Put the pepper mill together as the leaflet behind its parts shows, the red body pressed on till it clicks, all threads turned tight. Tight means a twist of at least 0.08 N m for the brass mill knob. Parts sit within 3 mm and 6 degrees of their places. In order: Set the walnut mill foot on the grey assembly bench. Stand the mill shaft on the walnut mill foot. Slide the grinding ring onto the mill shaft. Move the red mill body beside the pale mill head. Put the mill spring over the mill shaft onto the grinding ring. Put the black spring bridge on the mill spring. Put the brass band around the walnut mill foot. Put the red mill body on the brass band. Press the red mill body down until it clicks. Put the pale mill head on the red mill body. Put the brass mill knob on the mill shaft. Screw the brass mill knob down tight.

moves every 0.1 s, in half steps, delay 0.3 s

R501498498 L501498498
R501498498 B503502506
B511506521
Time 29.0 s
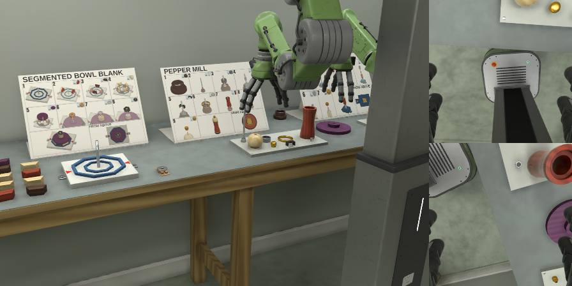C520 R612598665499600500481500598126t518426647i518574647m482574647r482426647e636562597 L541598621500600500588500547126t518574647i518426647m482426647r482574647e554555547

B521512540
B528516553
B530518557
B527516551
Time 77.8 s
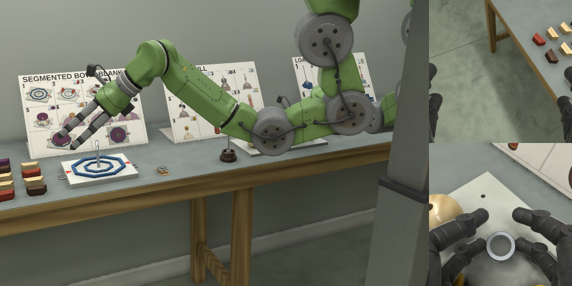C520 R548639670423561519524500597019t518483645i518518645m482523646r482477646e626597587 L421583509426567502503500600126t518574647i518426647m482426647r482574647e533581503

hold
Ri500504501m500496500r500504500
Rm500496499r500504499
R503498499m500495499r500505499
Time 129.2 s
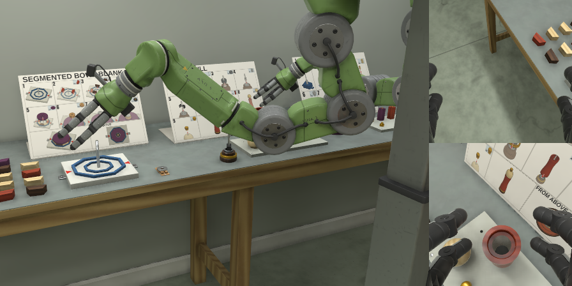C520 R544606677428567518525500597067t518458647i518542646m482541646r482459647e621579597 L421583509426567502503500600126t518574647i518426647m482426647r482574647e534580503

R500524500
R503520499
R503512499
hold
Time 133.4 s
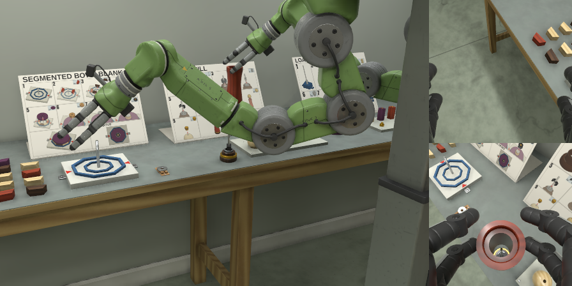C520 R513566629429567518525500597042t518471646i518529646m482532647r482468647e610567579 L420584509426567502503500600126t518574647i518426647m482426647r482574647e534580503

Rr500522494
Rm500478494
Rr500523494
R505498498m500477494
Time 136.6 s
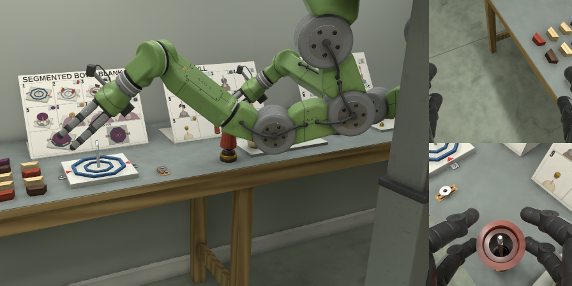C520 R511606629428567518524500597042t518471646i518529646m482531647r482468647e616584574 L420583509426567502503500600126t518574647i518426647m482426647r482574647e534580503

R503512499
R503506499m500465487r500536487
hold
Rm500464487
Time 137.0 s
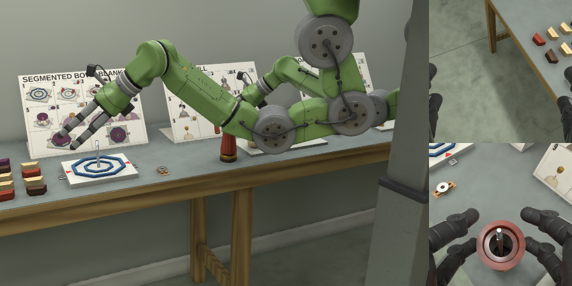C520 R511611629428567518524500597042t518471646i518529646m482531647r482469647e617586573 L421583509426567502503500600126t518574647i518426647m482426647r482574647e534580503

hold
Rm500464486r500537486
Rm500463486
hold
Rt500498500i500503500m500465486r500536486
Rt500492500i500508500m500470489r500530489
Rt500489500i500511500m500474491r500526491
Rm500476491r500524491
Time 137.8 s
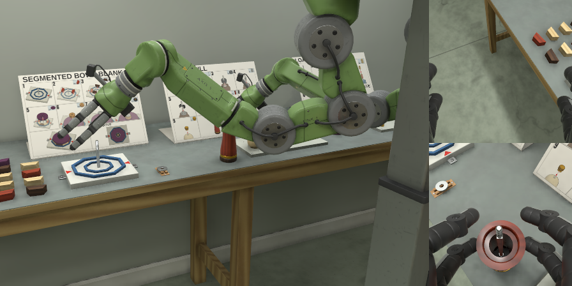C520 R511611629428567518524500597043t518470646i518529646m482531647r482469647e617586573 L421583509426567502503500600126t518574647i518426647m482426647r482574647e534580503

Rm500478492r500523492
Rm500479493r500521493
Rm500481494r500520493
Rm500482495r500518494
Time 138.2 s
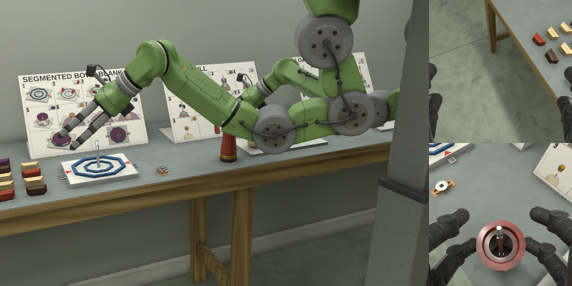C520 R511611629428567518524500597064t518460646i518540646m482532646r482468646e617586573 L421583509426567502503500600126t518574647i518426647m482426647r482574647e534580503

Rm500483495r500517495
Rm500485496r500515496
Rm500486497r500513497
Rm500488497r500512497
Rm500489498r500510498
Rm500490498r500508498
Rm500492499r500507499
Rm500493499r500506499
Rm500495500r500504500
Rm500496500r500503500
Rm500498500r500502500
Rm500499500r500501500
Rm500501500r500499500
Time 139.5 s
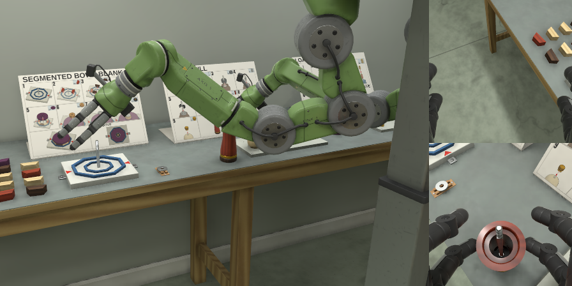C520 R511611629428567518524500597064t518460646i518540646m482533646r482467646e617586573 L421583509426567502503500600126t518574647i518426647m482426647r482574647e534580503

Rm500502500r500498500
Rm500503500r500497500
Rm500505500r500496500
Rm500505500r500495500
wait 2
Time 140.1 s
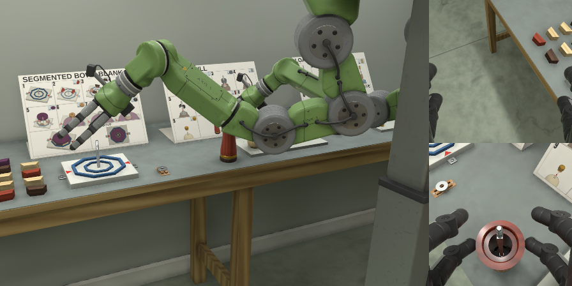C520 R511611629428567518524500597064t518460646i518540646m482535646r482465646e617586573 L421583509426567502503500600126t518574647i518426647m482426647r482574647e534580503

hold
R503488499
R503476499
R501472498
R501476498
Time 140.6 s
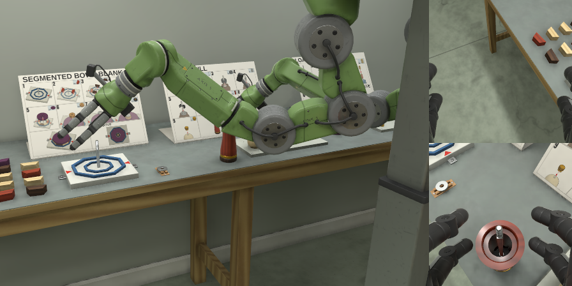C520 R511611629428567518524500597064t518460646i518540646m482539646r482460646e617586573 L421583509426567502503500600126t518574647i518426647m482426647r482574647e534580503

R503484499
hold
hold
Rt500503500i500497500m500497500r500503500
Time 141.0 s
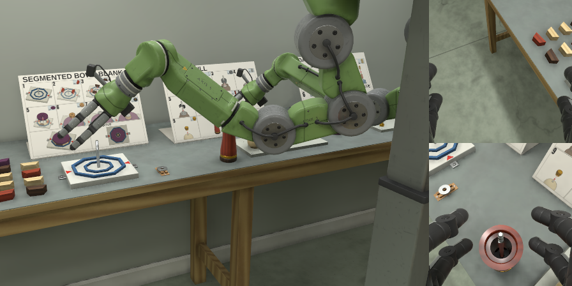C520 R511606629428567518524500597064t518460646i518540646m482539646r482460646e616584573 L421583509426567502503500600126t518574647i518426647m482426647r482574647e534580503

Rt500509500i500492500m500492500r500508500
Rt500512500i500488500m500488500r500512500
Rt500512500i500488500m500488500r500512500
Rt500504499i500494499m500495499r500505499
Rt500516495i500477493m500477493r500523493
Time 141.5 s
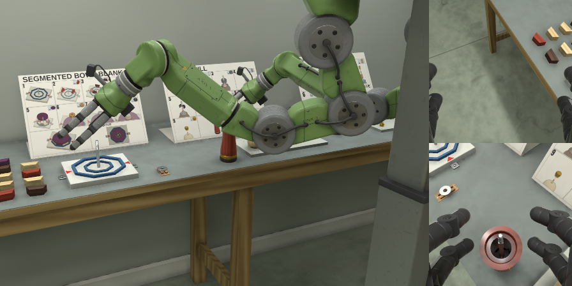C520 R511606629428567518524500597058t518463647i518537646m482537646r482463646e616584573 L421583509426567502503500600126t518574647i518426647m482426647r482574647e534580503

Rt500503501i500497501m500497501r500503501
Rt500508498i500488497m500489498r500511498
Rt500495502i500508503m500508503r500493503
R503504499
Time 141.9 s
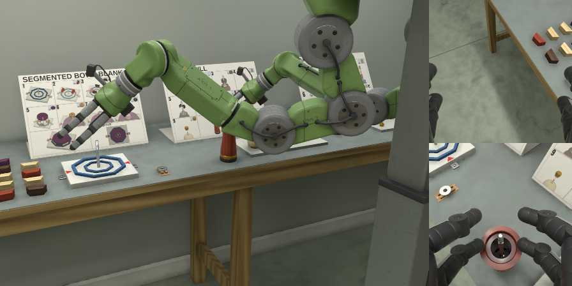C520 R511606629428567518524500597021t518481644i518517643m482517643r482482643e616584573 L421583509426567502503500600126t518574647i518426647m482426647r482574647e534580503

R503510499
R503512499
R503510499
R503514499
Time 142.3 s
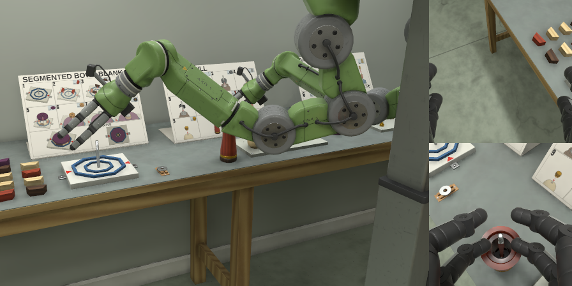C520 R511606629428567518524500597027t518478646i518521646m482521646r482479646e616584573 L421583509426567502503500600126t518574647i518426647m482426647r482574647e534580503

R503516499m500501501r500498501
R503520499
R504526500m500502501
R504530500r500497501
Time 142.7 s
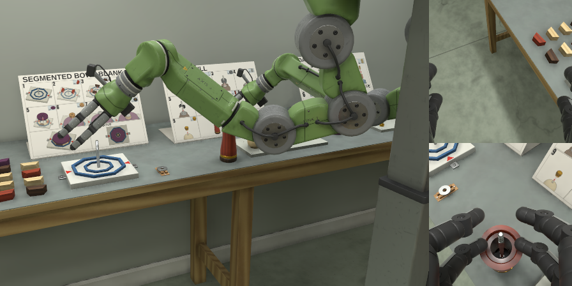C520 R511607629427566518524500597031t518477646i518524647m482523646r482477646e616585573 L421583509426567502503500600126t518574647i518426647m482426647r482574647e534580503

hold
R503520499m500502502r500497502
R503508499r500496502
R503498499
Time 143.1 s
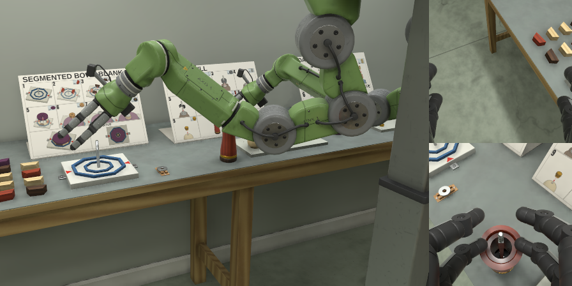C520 R511607629427566519525500597031t518477646i518524647m482523646r482477646e616585573 L421583509426567502503500600126t518574647i518426647m482426647r482574647e534580503

R503488499t500497500i500503500m500506501r500493501
R503488499t500491500i500508500m500513501r500486501
R503490499t500486500i500513500m500515500r500485500
Rt500487500i500513500m500512499r500488499
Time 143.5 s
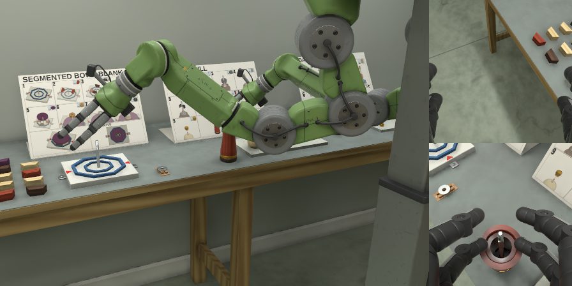C520 R511607629428567518524500597031t518477646i518524647m482523647r482477647e616585573 L421583509426567502503500600126t518574647i518426647m482426647r482574647e534580503

Rr500494499
Ri500505500
R503500499
R503510499
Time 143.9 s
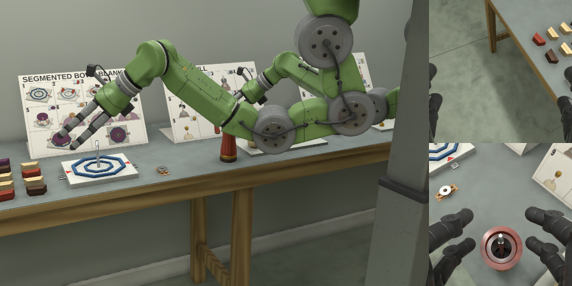C520 R511606629428567518524500597057t518463646i518535647m482538647r482461647e616584573 L421583509426567502503500600126t518574647i518426647m482426647r482574647e534580503

R503522499
R503528499
R503524499
R503514499
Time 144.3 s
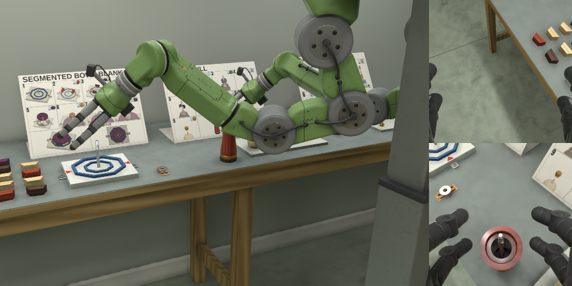C520 R511607629428567518524500597064t518460646i518540647m482541647r482459647e616585573 L420583509426567502503500600126t518574647i518426647m482426647r482574647e534580503

hold
hold
Rt500503500i500497500m500497500r500503500
Rt500509500i500492500m500492500r500508500
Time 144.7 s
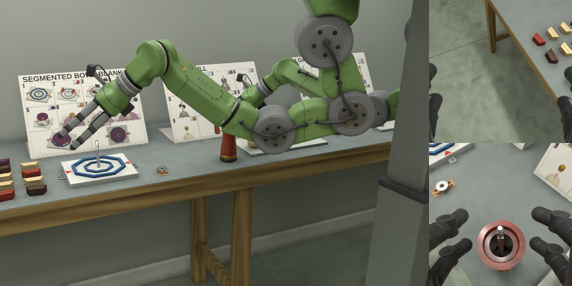C520 R511612629428567518524500597064t518460646i518540647m482541647r482459647e617586573 L421583509426567502503500600126t518574647i518426647m482426647r482574647e534580503

Rt500501500i500498500m500498500r500502500
Rt500511498i500484497m500484497r500516497
Rt500502500i500498500m500498500r500502500
Rt500504500i500496500
Rt500509498i500486497m500483497r500517497
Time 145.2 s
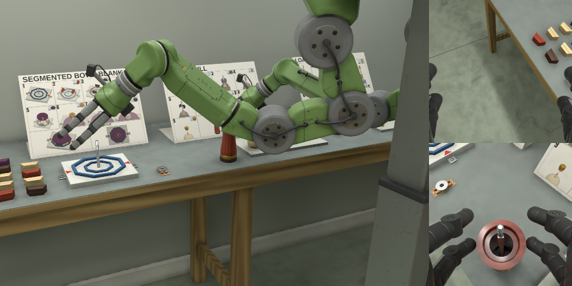C520 R511612629428567518524500597055t518465646i518535647m482536647r482464647e617586573 L421583509426567502503500600126t518574647i518426647m482426647r482574647e534580503

Rt500523493i500467488m500464488r500536488
Rt500528488i500460480m500455479r500545479
Rt500490503i500514504m500497500r500503500
Rt500481507m500496500
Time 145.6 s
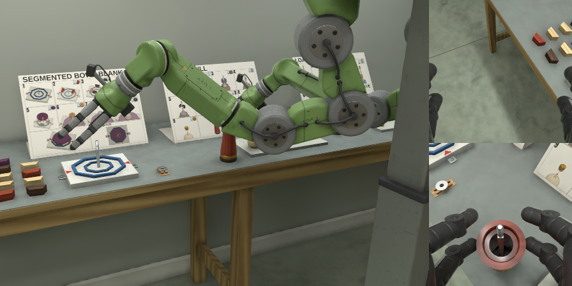C520 R511612629428567518524500597038t518472646i518526646m482533646r482468646e617586573 L421583509426567502503500600126t518574647i518426647m482426647r482574647e534580503

Ri500526509
Rm500494500r500505500
Rm500493500r500506500
Rm500492499
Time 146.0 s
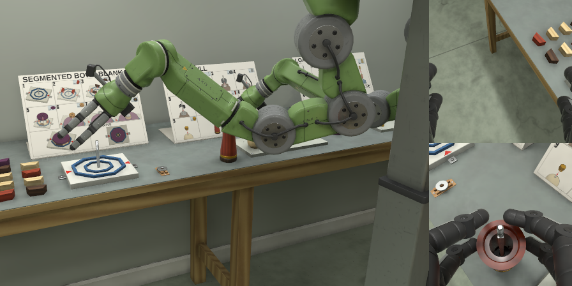C520 R511612629428567518524500597033t518474646i518522645m482533647r482467647e617586573 L421583509426567502503500600126t518574647i518426647m482426647r482574647e534580503

Rm500491499r500507499
Rr500508499
Rm500490498r500509498
Rm500489498
Rr500510498
R503496499m500488498
R503492499r500511498
R502490501m500487497r500512498
R500488500m500486497
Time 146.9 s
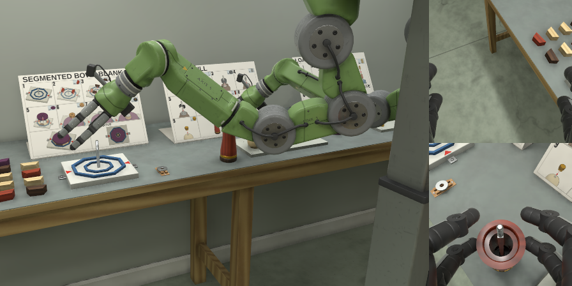C520 R511612629428567518524500597041t518471646i518529646m482533647r482468647e617586573 L421583509426567502503500600126t518574647i518426647m482426647r482574647e534580503

R503488499r500513497
Rm500485497r500514497
hold
Rm500484496r500515496
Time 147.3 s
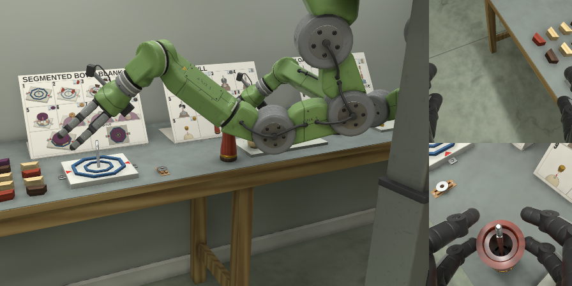C520 R511610629428567518524500597041t518471646i518529646m482532647r482467647e617586573 L420583509426567502503500600126t518574647i518426647m482426647r482574647e534580503

Rr500516496
hold
Rm500483496r500517496
R503500499
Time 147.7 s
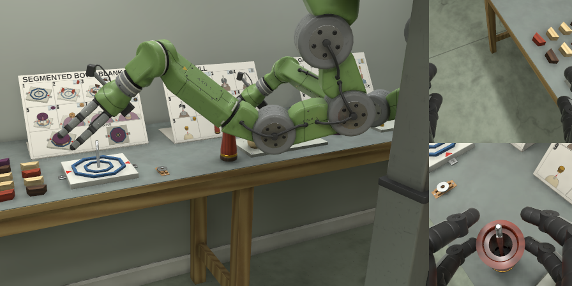C520 R511610629428567518524500597041t518471646i518529646m482532647r482468647e617586573 L421583509426567502503500600126t518574647i518426647m482426647r482574647e534580503

R503504499t500498500i500502500m500484495
R503504499t500492500i500508500m500489496r500511496
Rt500489500i500511500m500495497r500505497
Rt500491500m500496498r500504497
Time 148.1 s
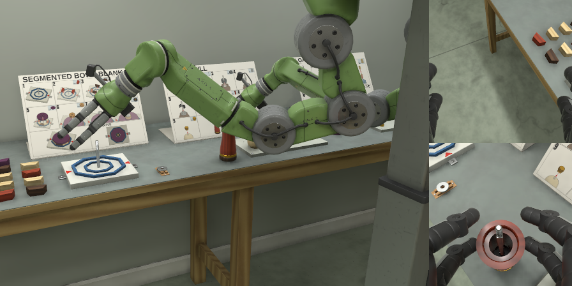C520 R511611629428567518524500597042t518471646i518529646m482532647r482468647e617586573 L420583509426567502503500600126t518574647i518426647m482426647r482574647e534580503

Rm500498498r500503498
Rm500499499r500501499
Rm500500499r500499500
Rm500501500r500498501
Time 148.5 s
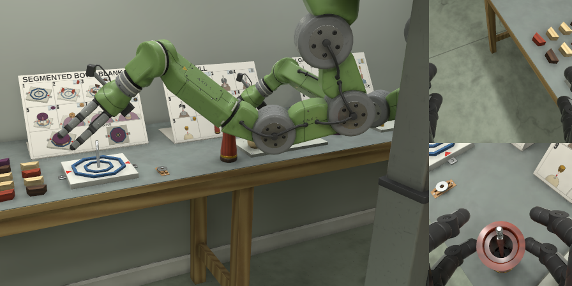C520 R511611629428567518524500597063t518460646i518539646m482533645r482467645e617586573 L421583509426567502503500600126t518574647i518426647m482426647r482574647e534580503

Rm500501501r500497501
Rm500502501r500495501
Rm500504501r500495501
Rm500504501r500496501
hold
Rm500502500e500512500
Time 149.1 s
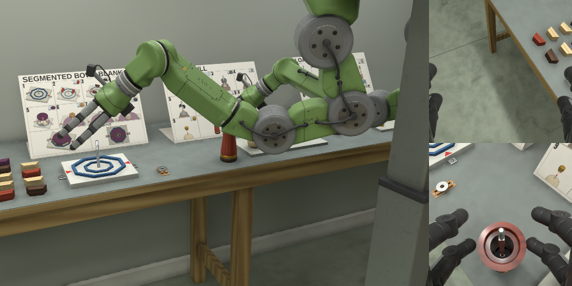C520 R511611629428567518524500597064t518460647i518540646m482536646r482463646e617586573 L421583509426567502503500600126t518574647i518426647m482426647r482574647e534580503

R521494495
R541484490t500499500i500501500m500502500r500499500
R555482497t500497500i500504500m500504500r500496500
R557486512499500497500
R555498542498500495500m500502500
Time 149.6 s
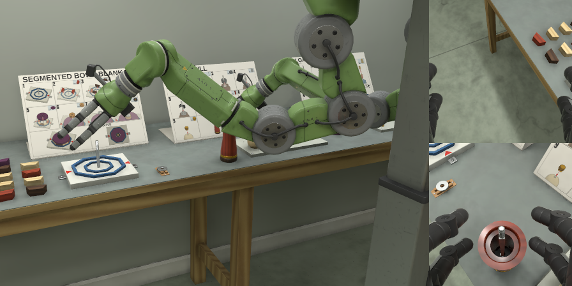C520 R512611629428567518524500597064t518460647i518540646m482540646r482460647e617587572 L420583509426567502503500600126t518574647i518426647m482426647r482574647e534580503

R547508570499500493500
R546520589498500490500
R548526595497500489500
R543540583497500489500
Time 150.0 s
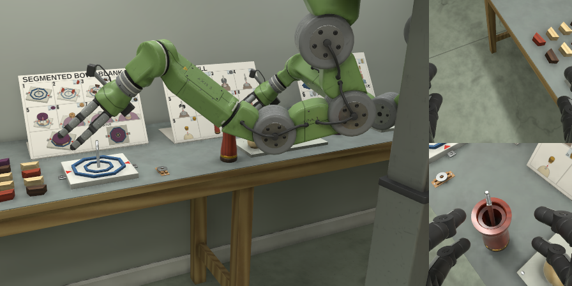C520 R524609633429568518524500597070t518457646i518543646m482543646r482457647e622586573 L421583509426567502503500600126t518574647i518426647m482426647r482574647e534580503

R535558563498500490500
R522562536500500491500
R511556514499502493500
R504538502
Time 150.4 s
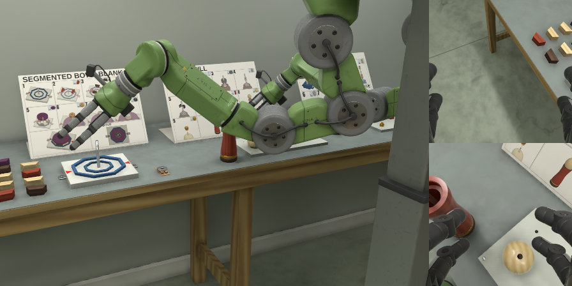C520 R533616652435574516524501597071t518457646i518543646m482543646r482456647e620585582 L420583509426567502503500600126t518574647i518426647m482426647r482574647e534580503

hold
R501502498
hold
hold
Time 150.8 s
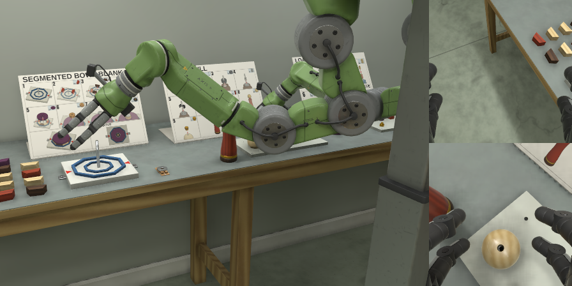C520 R535626655438577515524501597071t518457646i518544646m482543646r482456647e619586583 L421583509426567502503500600126t518574647i518426647m482426647r482574647e534580503

R504508500
R507524499
R508534497
R505534498
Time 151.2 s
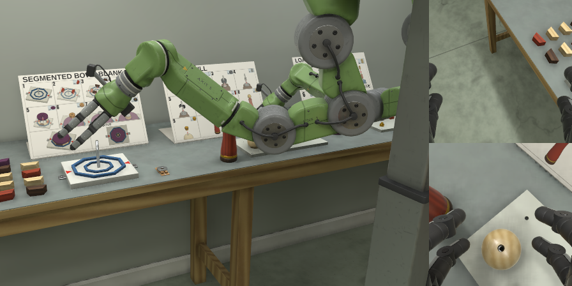C520 R535627655438577516525500597071t518457646i518544646m482543646r482456647e619586583 L421583509426567502503500600126t518574647i518426647m482426647r482574647e534580503

R503530499
R503528499
R503520499
R503508499
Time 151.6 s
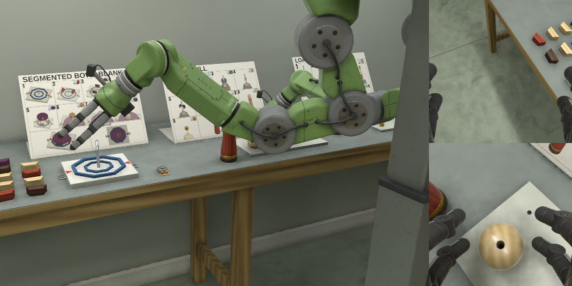C520 R535633655438577516525500597071t518457646i518544646m482543646r482456647e620588583 L421583509426567502503500600126t518574647i518426647m482426647r482574647e534580503

hold
Rt500501500i500499500m500499500r500501500
Rt500507500i500493500m500493500r500507500
Rt500512500i500488500m500488500r500512500
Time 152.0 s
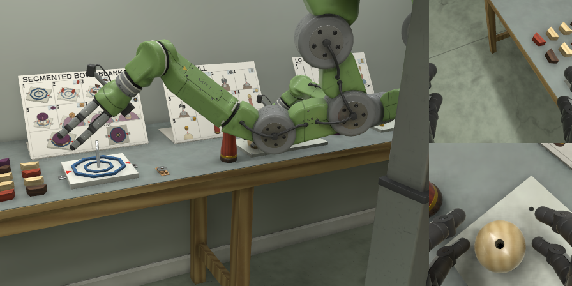C520 R535637655438577516525500597071t518457646i518543646m482543646r482456647e620589582 L421583509426567502503500600126t518574647i518426647m482426647r482574647e534580503

Rt500507500i500493500m500493500r500507500
Rt500506499i500491499m500491499r500509499
Rt500511497i500483496m500482496r500518496
Rt500517495i500475493m500473492r500527492
Rm500474493
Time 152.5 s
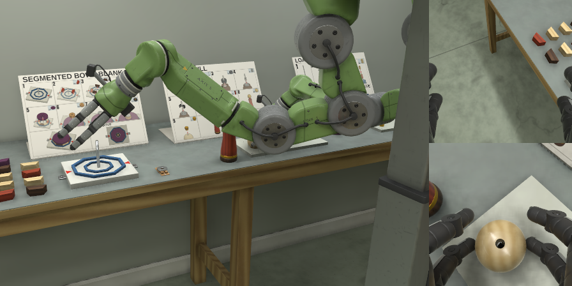C520 R535637655438577516525500597052t518466647i518535646m482535647r482465647e620589582 L421583509426567502503500600126t518574647i518426647m482426647r482574647e534580503

Rt500492503i500511504m500497501r500504500
hold
Rm500496500r500505500
Rm500494500r500506500
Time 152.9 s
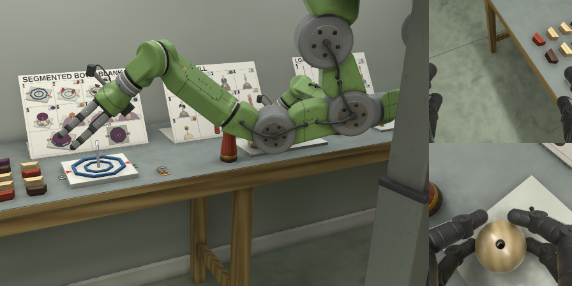C520 R535637655438577516525500597014t518482642i518512641m482533646r482467646e620589582 L421583509426567502503500600126t518574647i518426647m482426647r482574647e534580503

Rm500493499r500507500
Rm500492499r500508499
R501486498500498500500i500501500
R500470496500496500500m500491499r500509499
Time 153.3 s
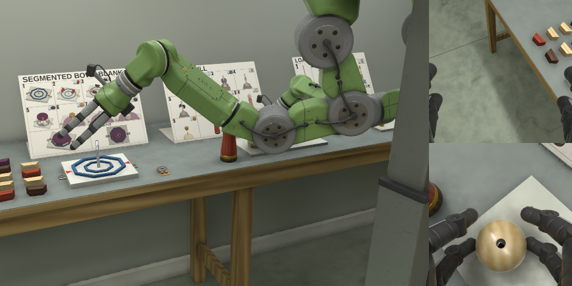C520 R535637655438577516525500597044t518470647i518529647m482534647r482466647e620589582 L421583509426567502503500600126t518574647i518426647m482426647r482574647e534580503

R493446487500490500500r500510499
R487430477500484500500m500490498r500510498
R480416469500478500500r500511498e486480513 Le500498500
R477410466500472500500m500489498
